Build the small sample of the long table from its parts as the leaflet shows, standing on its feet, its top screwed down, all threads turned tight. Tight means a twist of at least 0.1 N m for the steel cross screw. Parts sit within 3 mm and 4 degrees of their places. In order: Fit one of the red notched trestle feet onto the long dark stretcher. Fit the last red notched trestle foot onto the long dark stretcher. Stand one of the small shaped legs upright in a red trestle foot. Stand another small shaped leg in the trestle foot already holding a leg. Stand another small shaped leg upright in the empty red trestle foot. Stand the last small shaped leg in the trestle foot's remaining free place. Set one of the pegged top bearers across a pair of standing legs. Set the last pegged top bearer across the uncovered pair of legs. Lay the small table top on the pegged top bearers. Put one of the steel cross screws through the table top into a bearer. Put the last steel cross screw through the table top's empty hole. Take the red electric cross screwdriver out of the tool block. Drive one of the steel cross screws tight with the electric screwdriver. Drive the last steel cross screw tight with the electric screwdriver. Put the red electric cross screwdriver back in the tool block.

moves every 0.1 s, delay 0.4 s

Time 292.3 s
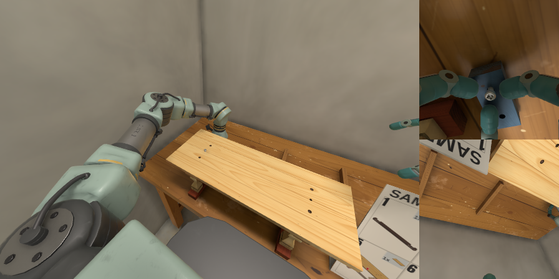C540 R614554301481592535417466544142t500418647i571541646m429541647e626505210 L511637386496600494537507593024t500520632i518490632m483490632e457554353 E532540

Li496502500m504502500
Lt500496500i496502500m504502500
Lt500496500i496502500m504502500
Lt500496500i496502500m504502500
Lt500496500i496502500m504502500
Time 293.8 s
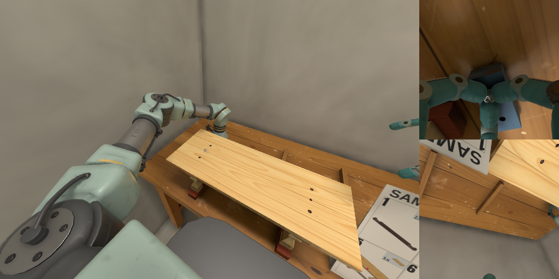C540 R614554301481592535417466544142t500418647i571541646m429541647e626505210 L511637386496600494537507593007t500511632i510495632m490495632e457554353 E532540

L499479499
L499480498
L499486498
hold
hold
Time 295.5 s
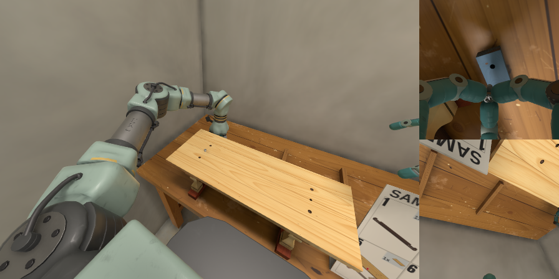C540 R614554301481592535417466544142t500418647i571541646m429541647e626505210 L511616386496600494537507593007t500511632i510494632m490495632e454541352 E532540

L521456472497504499500
L531471458495506498500e518483495
R499499499 L538483449494507498500e522488496
L542490442493508498500
L544493440493509497500
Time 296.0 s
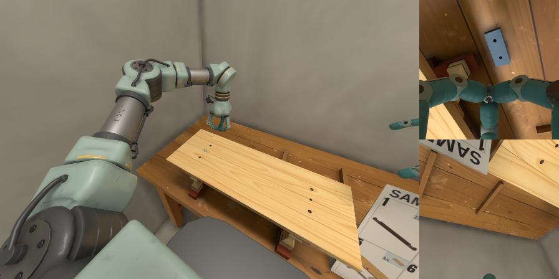C540 R614554301481592535417466544142t500418647i571541646m429541647e626505210 L513593383497600494539507592007t500511632i510494632m490495632e455527349 E532540

L545495438493509497500
L545495438494509496500
L544495437494508496500
L543495437494508496500
L541496436494508496500
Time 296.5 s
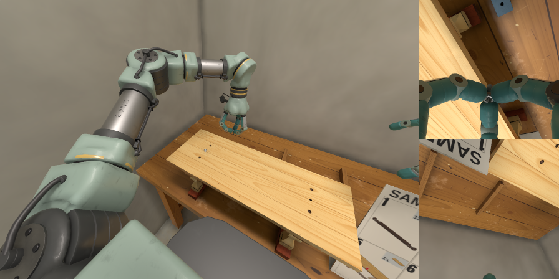C540 R614555301481592535417466544142t500418647i571541646m429541647e626505210 L531587360499599485549514586007t500511632i510494632m490495632e464524347 E532540

L541496436494508496500
L540496435494508496500
L540495435494507496500
L539495435494507496500
L539495435494507496500
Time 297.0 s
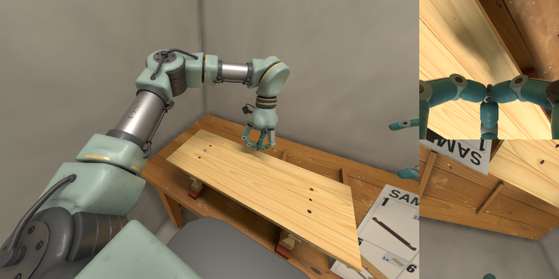C540 R614555301481592535417466544142t500418647i571541646m429541647e626505210 L547585337501598478559517579007t500511632i510494632m490495632e477525346 E532540

L537498437494507496500
L534501443495507496500
L524510458
L514518475498503497500
L505517489
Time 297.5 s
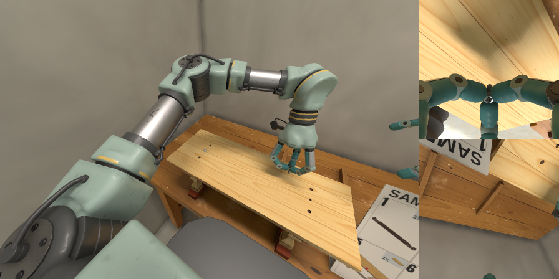C540 R614555301481592535417466544142t500418647i571541646m429541647e625505210 L565584308503595469568520570007t500511632i510494632m490495632e494527340 E532540

hold
hold
hold
hold
hold
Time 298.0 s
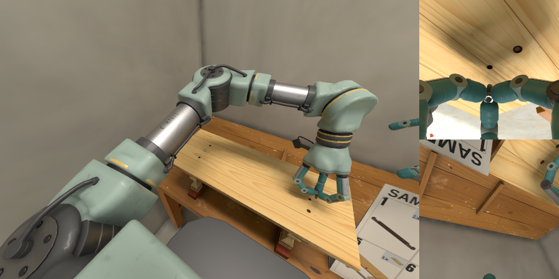C540 R614555302481592535417466544142t500418647i571541646m429541647e625505210 L572589297505594466572520566007t500511632i510494632m490495632e502532338 E532540

hold
L497499501
hold
L497499501
hold
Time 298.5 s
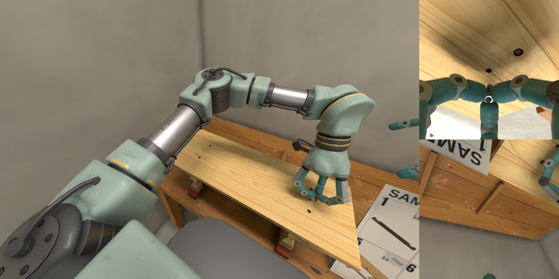C540 R614555301481592535417466544142t500418647i571541646m429541647e625505210 L572589297505594466572520566007t500511632i510494632m490495632e502532338 E532540

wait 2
L498499500501500501500
L498499500503500501500
L499500499506500502500
L499500499509500503500
L499501499512500504500
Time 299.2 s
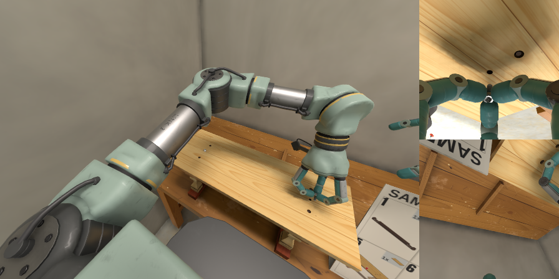C540 R614555302481592535417466544142t500418647i571541646m429541647e625505210 L572589298505594466572520566007t500511632i510494632m490495632e501532338 E532540

L498501499513500505500
L498501499515500505500
L498501499515500505500
L499501500515500504500
L498501500513500504500
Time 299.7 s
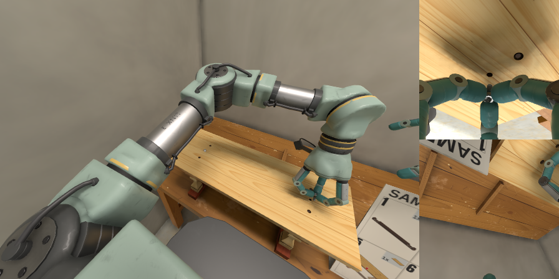C540 R614555301481592535417466544142t500418647i571541646m429541647e625505210 L572590298501597476571516568007t500511632i510494632m490495632e505527334 E532540

L498501500510500503500
L498500500507500502500
Lt500497498m503502498
hold
L499499499
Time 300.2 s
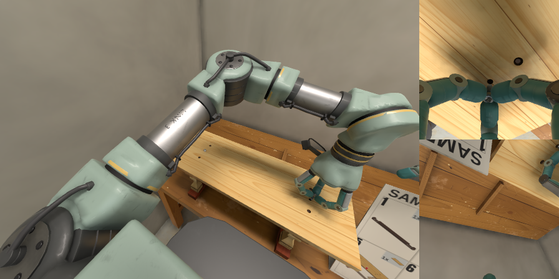C540 R614555302481592535417466544142t500418647i571541646m429541647e625505210 L572591299495600496571507570007t500511632i510494632m490495632e510521328 E532540

hold
hold
hold
L498499499
L498500499
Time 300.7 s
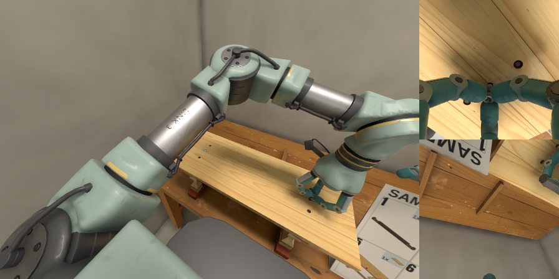C540 R614555302481592535417466544142t500418647i571541646m429541647e625505210 L572591299493600500571505571007t500511632i510494632m490495632e512520326 E532540

hold
L499501499
L499501499
L499502499
L498502500
L498502500
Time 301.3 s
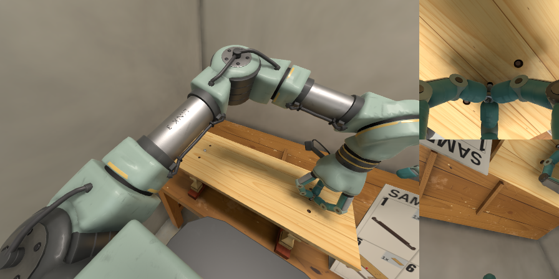C540 R614555302481592535417466544142t500418647i571541646m429541647e625505210 L572592299493600500571505571007t500511632i510494632m490495632e512520326 E532540

hold
hold
hold
L498501499
L498502499
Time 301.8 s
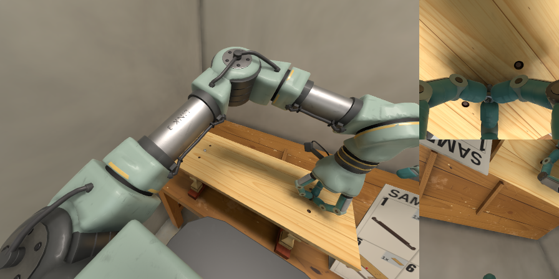C540 R614555302481592535417466544142t500418647i571541646m429541647e625505210 L572593299493600500571505571007t500511632i510494632m490495632e512521326 E532540

L498503500
L499503500t500498498i497501498m503501498
L499502500t500499499i499501499m501500499
Lt500501500i501500500m499500500
Lt500502500i502499500m498499500
Lt500504500i503498500m497499500
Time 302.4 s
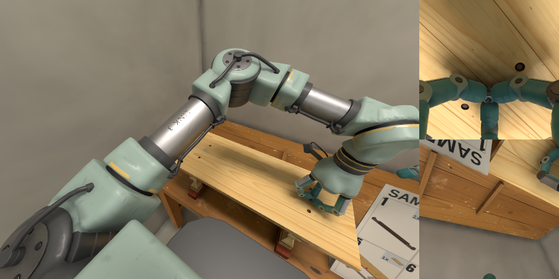C540 R614555302481592535417466544142t500418647i571541646m429541647e625505210 L572594299493600500571505571007t500511632i510494632m490495632e512522327 E532540

Lt500504500i504498500m496498500
Lt500506500i505497500m495497500
Lt500505501
hold
hold
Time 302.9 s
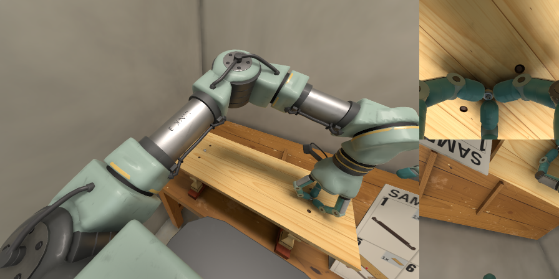C540 R614555302481592535417466544142t500418647i571541646m429541647e625505210 L572595299493600500571505571014t500515632i513493632m487493632e512522327 E532540

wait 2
L498494500
L498488500
L498478500
L498471499
L498471499
L499476499
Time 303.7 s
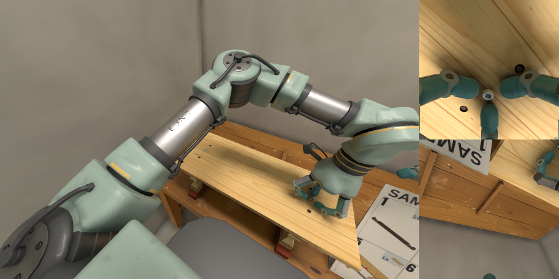C540 R614555302481592535417466544142t500418647i571541646m429541647e625505210 L572594299493600500571505571023t500520633i517490632m483491633e512521326 E532540

L499485499
hold
hold
L498498500
hold
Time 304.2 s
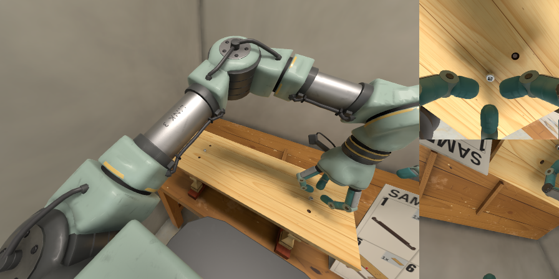C540 R614555302481592535417466544142t500418647i571541646m429541647e625505210 L572584299494600500571504571023t500520633i517490632m483491633e511515325 E532540

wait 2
Lm499499500
Lt500508506i507496506m493496506
Lt500525514i523486515m477486515
Lt500545515i538477515m462478515
Lt500546508i544474507m456474507
Lt500533500i530483500m470483500
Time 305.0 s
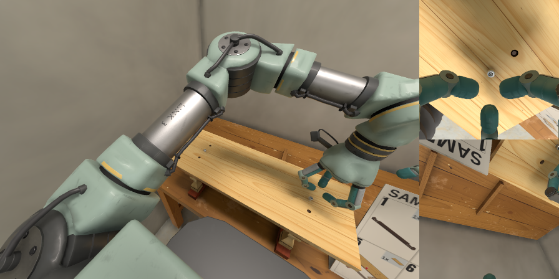C540 R614555302481592535417466544142t500418647i571541646m429541647e625505210 L572584299493600500571505571024t500520633i517490633m482490633e510515324 E532540

Lt500519497i518490497m482490497
Lm493496498
hold
Lt500502500
L497499500500499500500t500494500i496503500m504502500
